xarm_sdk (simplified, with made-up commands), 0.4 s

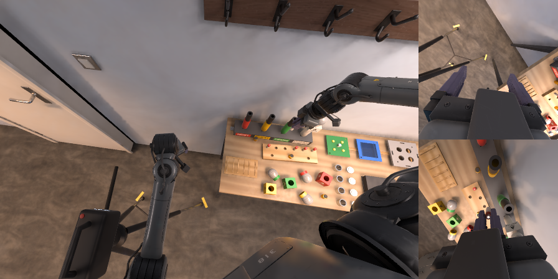R 299 -557 238, 12 9 -99, 64 -77 1, 13. L 462 -12 241, 12 0 -99, 0 -100 0, 94. Base. Camera 207 -30 967, 31 -19 -93, -53 -85 0
right.set_servo_cartesian([299.3, -556.9, 238.3, 179.7, -8.4, 39.7])
right.set_gripper_position(120)
left.set_servo_cartesian([461.7, -11.6, 240.7, 179.9, -6.9, -0.1])
left.set_gripper_position(850)
base.move(0.0, 0.0, 0.0)

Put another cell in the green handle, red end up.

right.set_servo_cartesian([325.6, -596.2, 262.1, 180.1, -8.5, 29.5])
right.set_gripper_position(95)
left.set_servo_cartesian([461.6, -11.6, 240.8, 180.0, -6.9, -0.1])
base.move(-0.1, -0.2, 0.0)
